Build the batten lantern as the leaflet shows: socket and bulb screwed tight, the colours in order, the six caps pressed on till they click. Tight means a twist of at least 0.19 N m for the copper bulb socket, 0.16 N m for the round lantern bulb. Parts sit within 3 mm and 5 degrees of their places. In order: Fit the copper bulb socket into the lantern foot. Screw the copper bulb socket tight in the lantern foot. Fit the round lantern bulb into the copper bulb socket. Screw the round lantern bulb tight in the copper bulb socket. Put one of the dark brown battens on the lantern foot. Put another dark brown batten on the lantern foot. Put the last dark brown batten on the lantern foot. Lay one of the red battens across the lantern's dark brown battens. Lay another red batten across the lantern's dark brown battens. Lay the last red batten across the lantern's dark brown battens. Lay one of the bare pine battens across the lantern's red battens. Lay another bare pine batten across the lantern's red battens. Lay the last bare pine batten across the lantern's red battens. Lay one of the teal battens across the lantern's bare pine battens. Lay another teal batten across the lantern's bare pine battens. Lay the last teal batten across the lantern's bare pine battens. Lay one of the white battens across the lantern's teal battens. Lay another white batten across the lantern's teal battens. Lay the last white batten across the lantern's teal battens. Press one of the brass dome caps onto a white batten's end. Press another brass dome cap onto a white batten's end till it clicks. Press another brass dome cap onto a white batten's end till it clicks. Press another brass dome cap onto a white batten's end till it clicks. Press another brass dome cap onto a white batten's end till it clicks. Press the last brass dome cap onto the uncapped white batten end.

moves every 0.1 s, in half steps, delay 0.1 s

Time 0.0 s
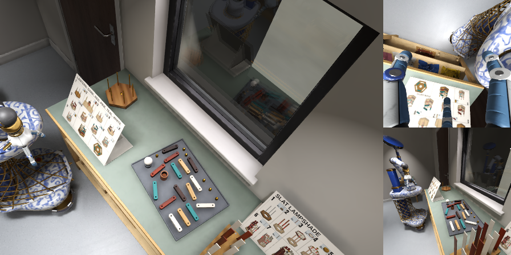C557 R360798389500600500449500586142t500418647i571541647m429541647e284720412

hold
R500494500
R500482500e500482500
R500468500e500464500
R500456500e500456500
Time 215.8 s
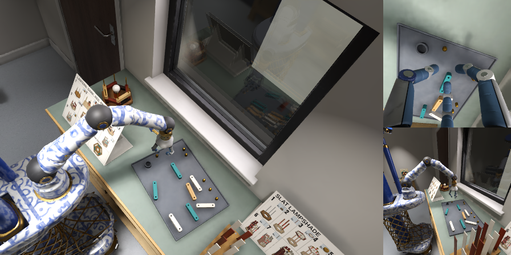C557 R513829412499600501592501538039t500472647i523513646m476514647e447722390

R582518412499498498500
R582520412499496498500
R583520410
R583518410500498498500
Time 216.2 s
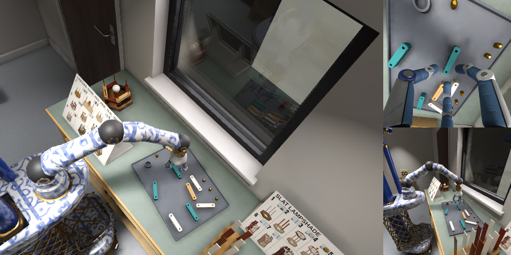C557 R531833392499600500591501541039t500472647i523513646m476514647e459732381

R580518411500496498500
R577522416
R571528425500498498500
R551532447
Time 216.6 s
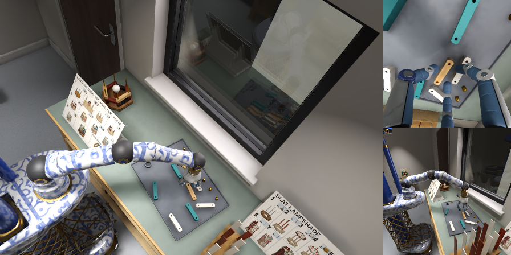C557 R549838373499600500590501543039t500472647i523513646m476514647e470750370

R525534475
R508524494
R502510500
R502502500
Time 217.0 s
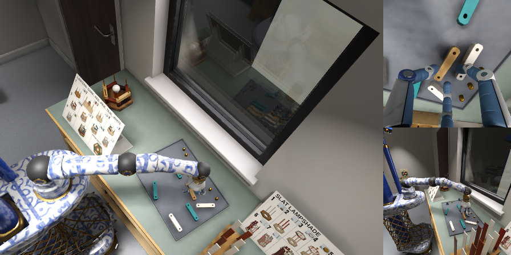C557 R553844368499600500590500543039t500472647i523513646m476514647e474766364

hold
hold
R502512499t500505500i496498500m504497500
R505528495
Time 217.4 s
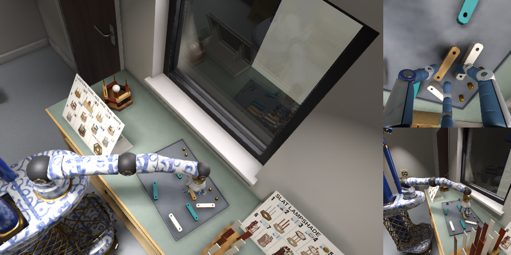C557 R554844368500600500590500543039t500473647i523513646m476514647e474766364

R505534495t500505500m504497500
R502530499t500505500i496498500m504497500
R500520500t500502499i499499499m502499499
R500512500t500505498i495497498m505497498
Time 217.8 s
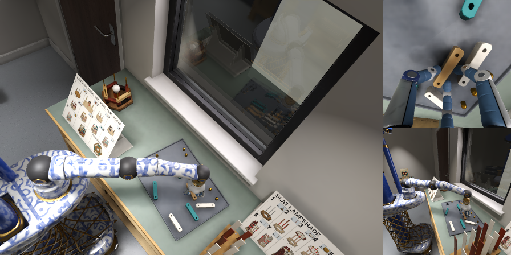C557 R554851367500600500590500543028t500478647i519512646m481512647e474774363

R500506500t500506497i495496497m506496497
Ri495496498m505495498
Rt500506498i497496499m503495498
Rt500505498
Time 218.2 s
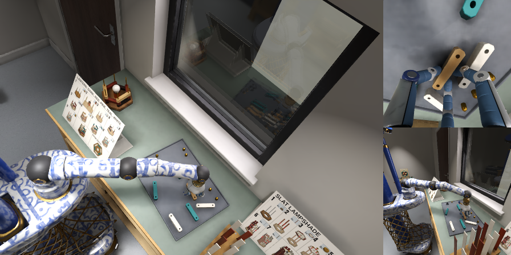C557 R554852367500600500590500543023t500479646i515511645m485511645e474775363

Ri499496499m500496499
hold
hold
R500498500
R500494500t500506498i500495499m500495499
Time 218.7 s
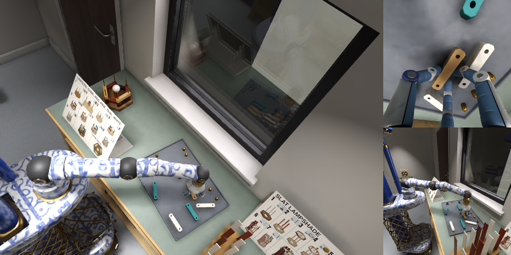C557 R554852367500600500590500543023t500479646i515511645m485511645e474775363

R500482500
R500468502
R491448512498508500500
R480434530498516500500
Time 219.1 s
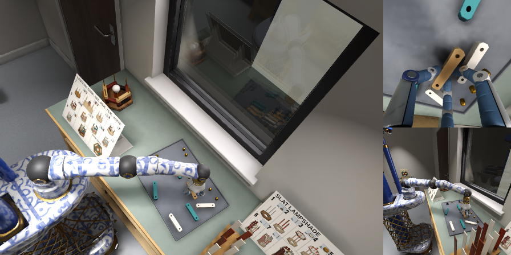C557 R554847367500600500591500542023t500478647i516510645m485510645e474772364

R459442564500532500500
R441462592502550500500i501495500m499496500
R434472605500556502500
R432474606500558502500
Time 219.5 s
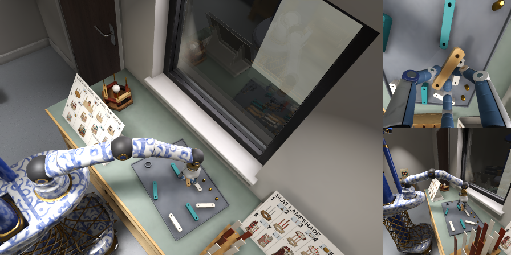C557 R545836383501600500599499514024t500478647i516510645m484510645e468749373

R434474605501558502500i496498498m503497498
R434474605501556502500
R432474604500556502500
R432474606500558502500i499496499
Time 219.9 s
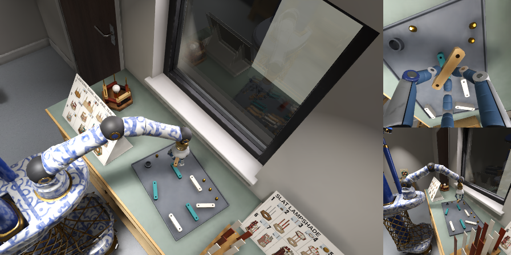C557 R530831406501600500596499471022t500478647i514511645m486510645e458736388

R434474605501558502500
R434474605502556500500
R432474604500556500500
R432472604500558502500
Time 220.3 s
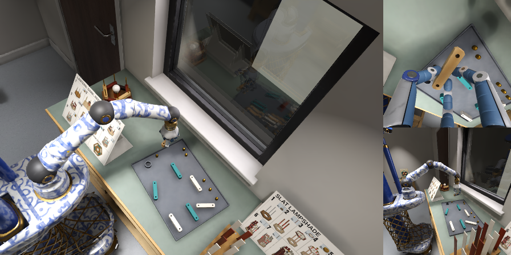C557 R515825430501600500574499433022t500478647i515510645m486510645e446730401

R434474605501558502500
R434474605502556500500
R432474606500556500500
R432474604500558502500
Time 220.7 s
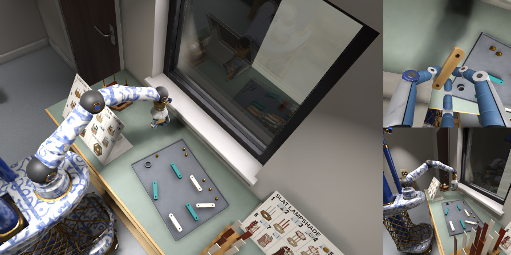C557 R501819453501600500539500408022t500478647i515510645m486510645e435730412

R434476605501558502500
R434476603502556500500
R438476598500554500500
R445480585500548502500
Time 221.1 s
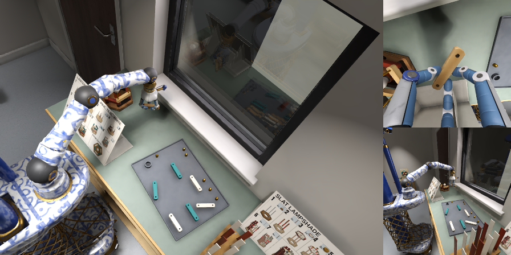C557 R486813477501600500496500400022t500478647i515510645m486510645e427736422

R465498557502532500500
R482514529502516500500
R493512511
hold
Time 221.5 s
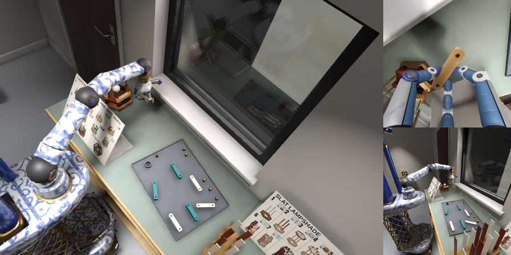C557 R479814488500600500475500403022t500478647i515510645m486510645e425744427

hold
hold
B500502500
B500507500
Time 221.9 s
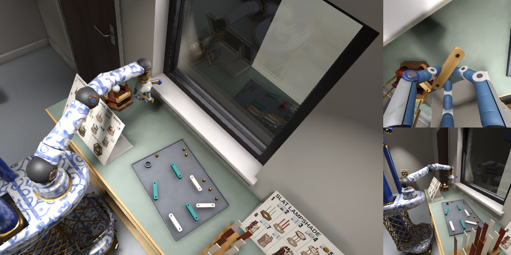C557 R479814488500600500475500403022t500478647i515510645m486510645e425744427

B500516500
B500524500
B500531500
B501538501
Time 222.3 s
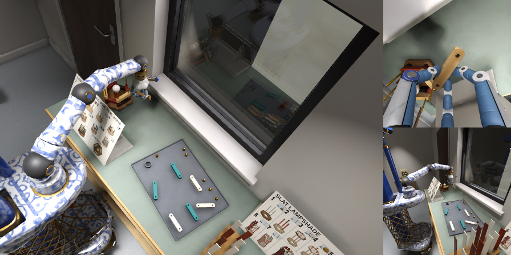C557 R474814494500600500475500403022t500478647i515510645m486510645e421744432

B501543501
R500500502 B500546501
B500548500
B501549500
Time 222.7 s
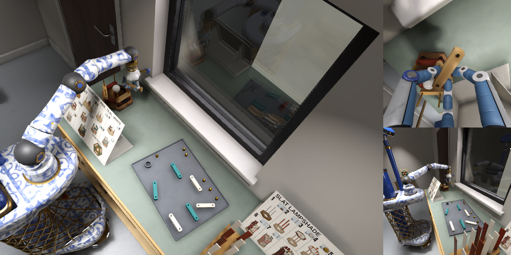C557 R460814508500600500476500403022t500478647i515510645m486510645e408744445

B501548501
B500545501
B500540500
B500535500
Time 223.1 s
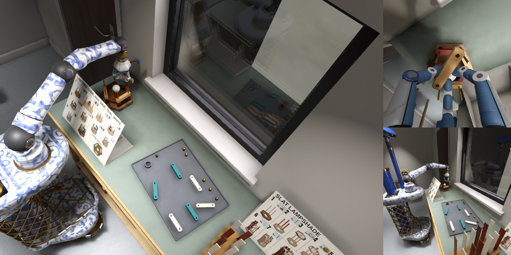C557 R446814523500600500476500403022t500478647i515510645m486510645e393744460

B500529501
B500521500
B500512500
hold
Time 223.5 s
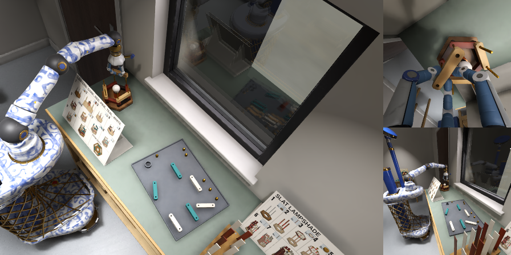C557 R438814531500600500476500403022t500478647i515510645m486510645e384744470

hold
R503504497500502500500
R503508497500504500500
R501510496
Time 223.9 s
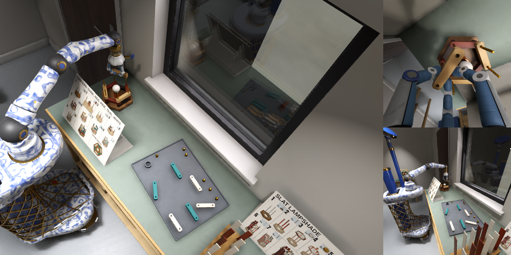C557 R438815531500600500475500403022t500478647i515510645m486510645e384744470

R501510498
R500512500
R500514500
hold
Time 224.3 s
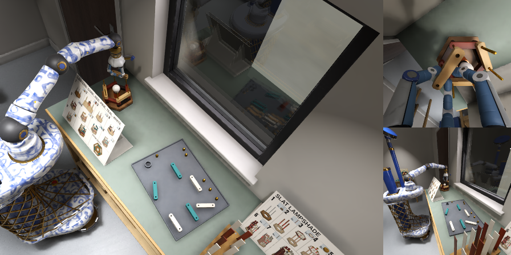C557 R438817531500600500474500403022t500478647i515510645m486510645e384745471

R500502500
hold
hold
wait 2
R498498501
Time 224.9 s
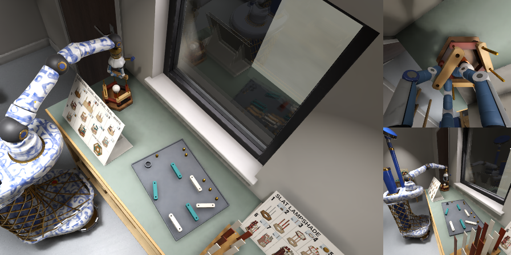C557 R438818531500600500474500403022t500478647i515510645m486510645e384745471

hold
hold
R499518502
R499540502
R499560502
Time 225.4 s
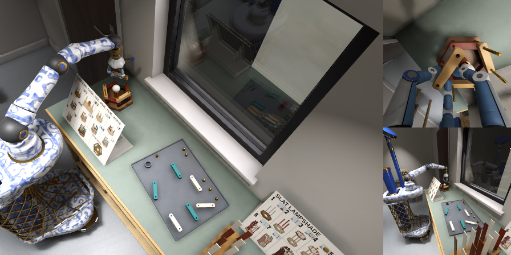C557 R438821531500600500474500403022t500479646i515511645m486511645e384746471

R499570502
R499556502t500505498i498496498
R500536500
R500518500
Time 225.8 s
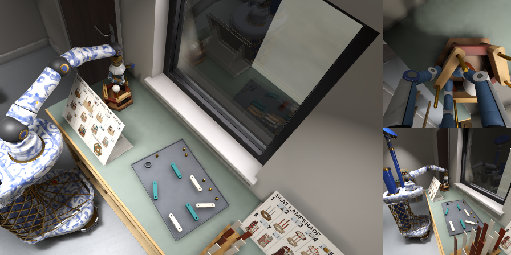C557 R438833531500600500474500403022t500479646i515511645m486511645e384751473

hold
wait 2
Rt500502499i499498499m501498499
Rt500499500i499500500m500499500
Ri501500500m499500500
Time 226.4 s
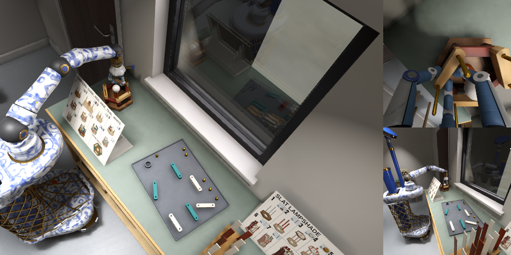C557 R438835531500600500474500403022t500479646i514512645m486512645e384751473

Rt500498500i502500500m498501500
Rt500498500i503501500m497501500
Rt500497500i503501500m497501500
Rt500494500i509503501m491503501
Rt500494500i509502501m490502501
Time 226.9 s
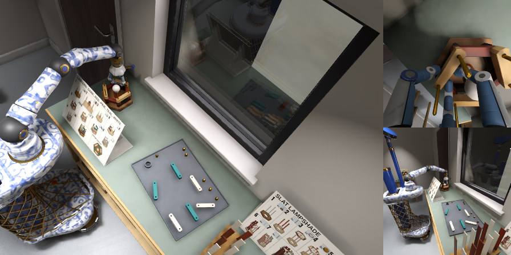C557 R438835531500600500474500403029t500476646i517514645m484514645e384751473

Ri507501501m492501501
Rm496500501
R500486500
R500464500i501500501
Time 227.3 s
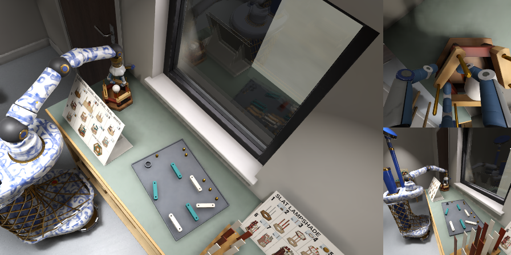C557 R438835531500600500474500403043t500470646i525515646m475515646e384751473

R501436498
R499408498
R508410475500492500500
R526434439500480500500
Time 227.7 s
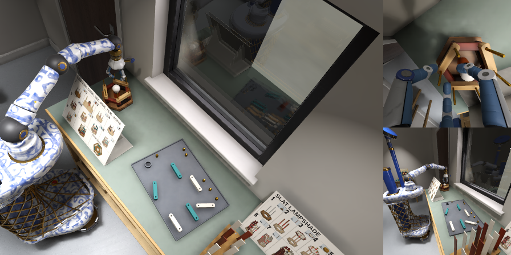C557 R438819530501600500475500403044t500470646i526515647m474515646e383746471

R540464409499470502500
R547488390499462502500
R549504385498460499500
R550508381498460499500
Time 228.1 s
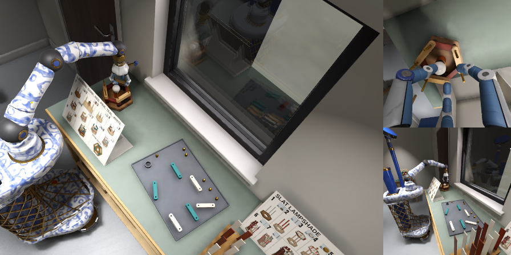C557 R447813510500600501499501400044t500470646i526515647m474515646e384730462

R551510383498460499500
R551514383498460499500
R549518383498460499500
R549520383500460500500
